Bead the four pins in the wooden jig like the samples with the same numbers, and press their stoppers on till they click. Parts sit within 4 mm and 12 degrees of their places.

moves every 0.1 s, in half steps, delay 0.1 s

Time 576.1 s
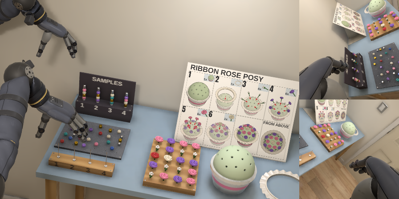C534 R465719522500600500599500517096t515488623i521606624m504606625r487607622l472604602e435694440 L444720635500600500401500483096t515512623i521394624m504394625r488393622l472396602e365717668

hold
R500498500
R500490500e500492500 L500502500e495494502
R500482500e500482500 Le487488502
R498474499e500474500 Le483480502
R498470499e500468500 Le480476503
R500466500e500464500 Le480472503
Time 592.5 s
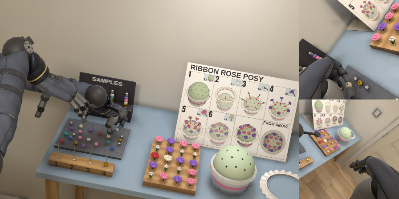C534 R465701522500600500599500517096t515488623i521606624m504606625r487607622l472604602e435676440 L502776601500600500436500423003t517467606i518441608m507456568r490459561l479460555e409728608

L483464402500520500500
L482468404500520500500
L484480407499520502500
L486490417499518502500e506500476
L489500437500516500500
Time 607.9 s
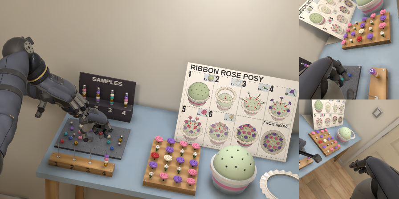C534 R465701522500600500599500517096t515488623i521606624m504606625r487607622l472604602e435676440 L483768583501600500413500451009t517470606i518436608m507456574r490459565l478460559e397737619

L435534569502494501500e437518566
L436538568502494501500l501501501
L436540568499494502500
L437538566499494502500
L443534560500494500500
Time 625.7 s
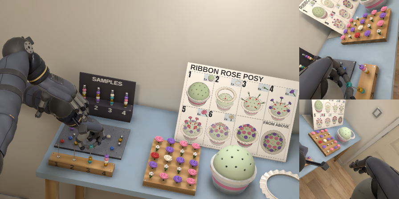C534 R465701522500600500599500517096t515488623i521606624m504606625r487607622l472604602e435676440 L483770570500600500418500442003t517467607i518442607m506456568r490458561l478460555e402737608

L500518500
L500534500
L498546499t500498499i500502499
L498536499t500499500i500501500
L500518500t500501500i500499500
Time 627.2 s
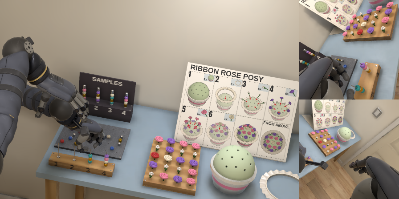C534 R465701522500600500599500517096t515488623i521606624m504606625r487607622l472604602e435676440 L482769574500600500424500435009t517471606i518436608m507457573r490459564l478460558e401738608

L486510588500482500500r500501501
L485542594499482502500l501501501
L486552588500482500500r500501501
L486554576502482501500
L487550566502482501500
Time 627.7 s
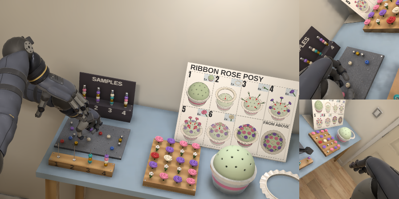C534 R465701522500600500599500517096t515488623i521606624m504606625r487607622l472604602e435676440 L479778596500600500436500423009t517471606i517435608m507457574r490460566l479461559e393741619

L493538551500484500500
L494526536500488500500
L496512520
L498506508
hold
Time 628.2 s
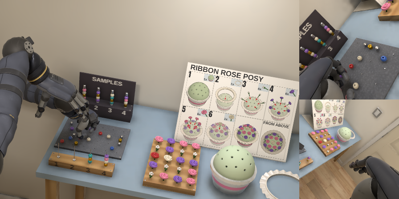C534 R465701522500600500599500517096t515488623i521606624m504606625r487607622l472604602e435676440 L477784605500600500443500418009t517471606i517435608m507457574r490460566l479461559e390742621

hold
hold
L504518500
L506534501t500499500e503500495
L504534500t501497499i501503499m500500499r500500499l500500499
L502522501t500497500i500504500m500499500r501500500l500500501
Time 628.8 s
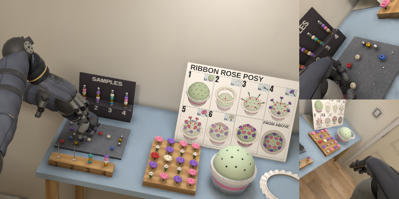C534 R465701522500600500599500517096t515488623i521606624m504606625r487607622l472604602e435676440 L478789605500600500443500418008t517470606i518436608m507457574r490460566l479461559e391742620

L500512500t500496500i500505500r501500500
L500506500i500504500m500500501r500500501l500500501
Li500505500
Lt500502500i500501500r499500500
Lt500501499i500501499m500500498r500500498l501500498
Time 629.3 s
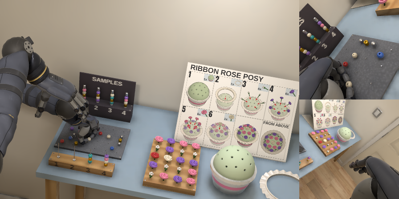C534 R465701522500600500599500517096t515488623i521606624m504606625r487607622l472604602e435676440 L478791605500600500443500418003t517467607i518441608m507457574r490460566l478461560e391743619

Lt501500499m500500497r500500497l501500497
L498500499t501497499i500502500m500500497r500500497
L498482499500504500500m500500497r500500497l500500497
L500462496500508500500m500500497r500499498
L504446480500514500500i500502499r500499498l500499498
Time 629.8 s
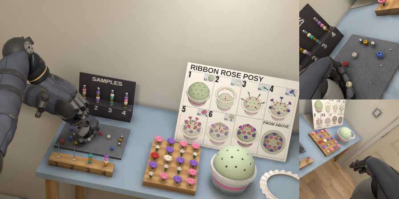C534 R465701522500600500599500517096t515488623i521606624m504606625r487607622l472604602e435676440 L478789605500600500442500419003t518467606i518441608m507457571r490460562l479461556e390742621

L506438455500518500500i501503499m500500498
L508438434500518500500
L510442423500518500500e531484476
L511450417500518500500e534484471
L511456417500518500500
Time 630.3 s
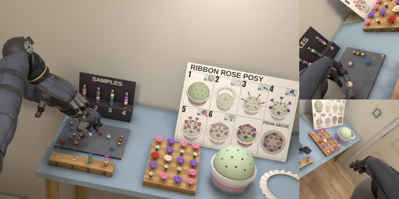C534 R465701522500600500599500517096t515488623i521606624m504606625r487607622l472604602e435676440 L480773590500600500430501429003t518467606i519441608m507456568r490459561l479460555e397739616

L510472419499518502500
L510488428499518502500
L507500445498514499500
L504506463498512499500
L501506482
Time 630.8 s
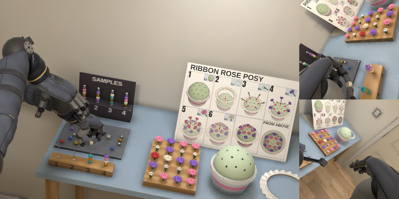C534 R465701522500600500599500517096t515488623i521606624m504606625r487607622l472604602e435676440 L483768572500600500420500440003t518467606i519441608m507456568r490459561l479460555e402737608

L501504494500502500500
hold
L500502500
hold
hold
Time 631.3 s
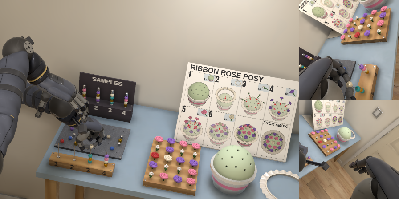C534 R465701522500600500599500517096t515488623i521606624m504606625r487607622l472604602e435676440 L483769570500600500419500442003t518467606i519441608m507456568r490459561l479460555e402738607

L499504502
L499508502
L499514502
L499516502
L500522500
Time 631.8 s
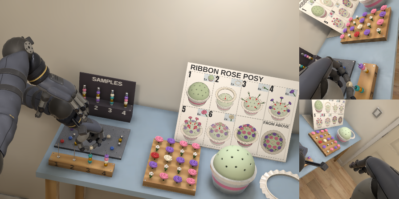C534 R465701522500600500599500517096t515488623i521606624m504606625r487607622l472604602e435676440 L483772571500600500419500442003t518467606i519441608m507456568r490459561l479460555e401738607

L500526500i500502499
L498520499t500499500i500501500
L500512500t500501500i500499500
L500506500t500503500i500498500
hold
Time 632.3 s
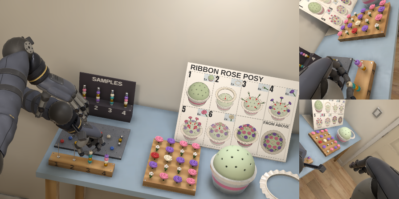C534 R465701522500600500599500517096t515488623i521606624m504606625r487607622l472604602e435676440 L483777571500600500419500442004t518467606i519440608m507456568r490459561l479460555e400740607

Li500499500
Lt500499500i500498500m500500502r500500502l500500501
L500496500t500501500i499497500m500500504l500500502
L500476500500494500500m500500505r500501503e511490501
L497458505500488500500r500500502l500500502e515484501
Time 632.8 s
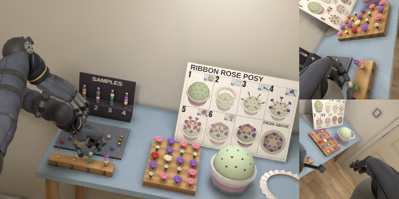C534 R465701522500600500599500517096t515488623i521606624m504606625r487607622l472604602e435676440 L483776571500600500419500442007t518469606i518437608m507457571r490459563l478460556e400739607

L487454527500484500500r500500502
L475464555500480500500m499500501r500500502
L464488578500478500500l500500501
L458514591500478500500
L457532593502478501500m500500501
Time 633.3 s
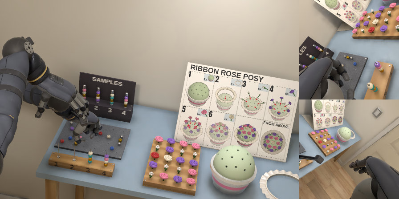C534 R465701522500600500599500517096t515488623i521606624m504606625r487607622l472604602e435676440 L477768583501600500430500429009t518471606i518436608m506457574r490460566l478460558e396740616

L458538591502478501500l501501501e451516553
L459542589499478502500e449512552
L459542589499478502500e449510548
L461538584500478500500
L466532575501478498500
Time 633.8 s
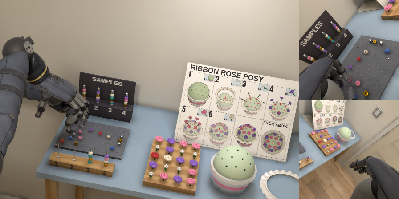C534 R465701522500600500599500517096t515488623i521606624m504606625r487607622l472604602e435676440 L465779607500600500446500416009t518471606i518436608m506457574r490460566l479461559e382744629

L474526556502482501500
L483518536502486501500
L491510520
L495504509500498500500
hold
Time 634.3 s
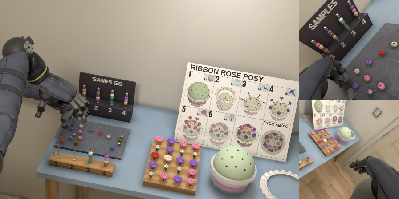C534 R465701522500600500599500517096t515488623i521606624m504606625r487607622l472604602e435676440 L460784619500600500457500410009t518471606i518436608m506457574r490460566l479461559e377745632

hold
hold
L504518500
L506536501t500499500i500501499
L504534500t500497499i501503498m500500499r500500499l500500499
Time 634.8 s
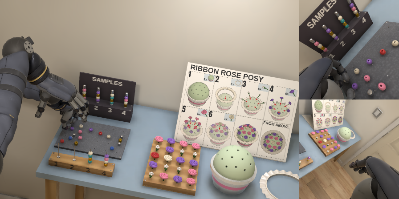C534 R465701522500600500599500517096t515488623i521606624m504606625r487607622l472604602e435676440 L461788619500600500457500410009t518470606i518436608m506457574r490460566l479461559e377745631

L502522501t500497500i501504500m500499500r499500500l500500501
L500512500t499496500i500505500
L500506500i500504501m500500501r500500501l500500501
Lt500497500i500504500
Lt500501500i500501500
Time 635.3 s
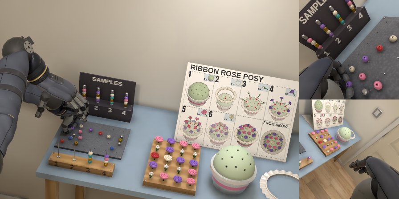C534 R465701522500600500599500517096t515488623i521606624m504606625r487607622l472604602e435676440 L461791619500600500457500410003t517466606i518441608m506457574r490460566l479461560e376746630

Lt500500499i500502499m500500498r500500498l500500498
L498504499t500500499m500500497r500500497
L498500499t501498499i501503499m500500497l501500497
L499478497500506500500i500502500m500500497r500500497
L500454491500514500500m500500497l501499498e506486519
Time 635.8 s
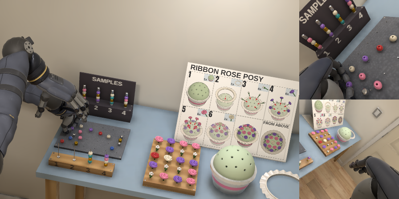C534 R465701522500600500599500517096t515488623i521606624m504606625r487607622l472604602e435676440 L461789619500600500455500411002t518467606i519442608m506457571r490460563l479461557e376746631

L507440463500520500500i500502499r500499498l500499498e518484510
L513442430499524502500t500498500m500500498r500499498e530490487
L516446407500526500500i501503499e539494471
L517452398500526500500e543496462
L518454396500526500500e546496457
